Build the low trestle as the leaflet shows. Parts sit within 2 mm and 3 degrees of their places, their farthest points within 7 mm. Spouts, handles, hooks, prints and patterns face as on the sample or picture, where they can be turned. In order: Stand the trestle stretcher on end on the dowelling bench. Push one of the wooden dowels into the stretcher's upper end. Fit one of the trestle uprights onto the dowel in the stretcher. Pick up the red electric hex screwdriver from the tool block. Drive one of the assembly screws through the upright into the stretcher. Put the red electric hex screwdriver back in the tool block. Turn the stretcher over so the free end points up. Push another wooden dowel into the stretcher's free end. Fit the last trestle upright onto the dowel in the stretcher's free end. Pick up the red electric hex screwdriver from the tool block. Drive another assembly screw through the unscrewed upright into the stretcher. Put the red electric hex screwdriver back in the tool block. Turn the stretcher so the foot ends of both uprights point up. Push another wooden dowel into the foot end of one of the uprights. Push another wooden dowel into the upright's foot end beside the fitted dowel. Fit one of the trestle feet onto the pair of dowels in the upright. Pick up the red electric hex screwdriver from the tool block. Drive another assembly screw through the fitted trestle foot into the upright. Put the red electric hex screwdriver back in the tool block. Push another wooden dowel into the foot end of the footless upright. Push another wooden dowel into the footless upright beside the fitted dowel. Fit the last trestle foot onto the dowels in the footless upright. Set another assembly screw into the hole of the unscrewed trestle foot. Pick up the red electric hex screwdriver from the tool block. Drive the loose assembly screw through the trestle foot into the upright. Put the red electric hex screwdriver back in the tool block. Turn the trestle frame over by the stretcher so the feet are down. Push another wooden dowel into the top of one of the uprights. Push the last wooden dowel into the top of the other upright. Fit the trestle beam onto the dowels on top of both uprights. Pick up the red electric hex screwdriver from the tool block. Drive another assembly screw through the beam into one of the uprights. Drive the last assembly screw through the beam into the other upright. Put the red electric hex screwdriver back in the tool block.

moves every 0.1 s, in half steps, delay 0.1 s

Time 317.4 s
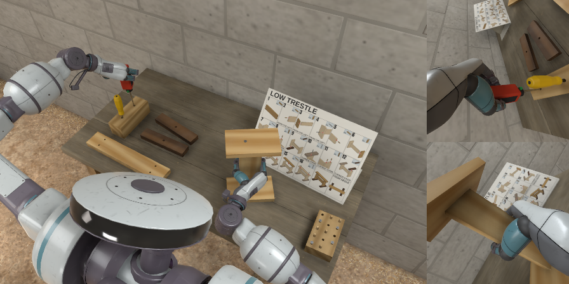C550 R514768452482501598598501518025t522529650i530581651m507566651e577789318 L393743543509571570402496517035t522472653i529416654m507418654e308703416

hold
hold
hold
L500502500
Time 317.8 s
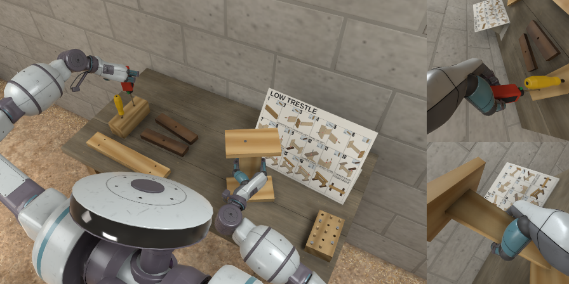C550 R514768452482501598598501518025t522529650i530581651m507566651e577789318 L393744543509571570402496517035t522472653i529416654m507418654e308703416

L500506500
L500506498
hold
hold
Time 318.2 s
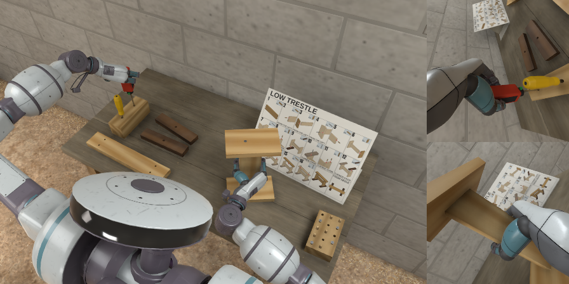C550 R514768452482501598598501518025t522529650i530581651m507566651e577789318 L393745543509571570402496517035t522472653i529416654m507418654e308703416

hold
L498512500
L498528500
L500542500
L500544498
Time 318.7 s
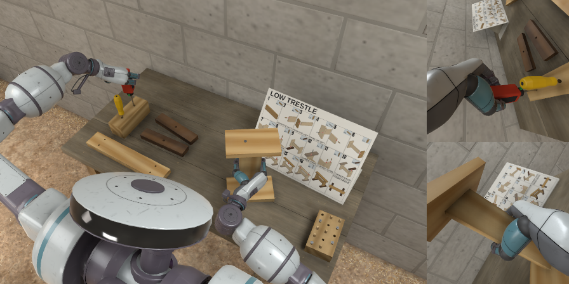C550 R514768452482501598598501518025t522529650i530581651m507566651e577789318 L393749543509571570402496517035t522472653i529416654m507418654e308703416

L499548498
L499530504t505448478m500516494
L499518498
L500512498t503459486i500525491m500512495
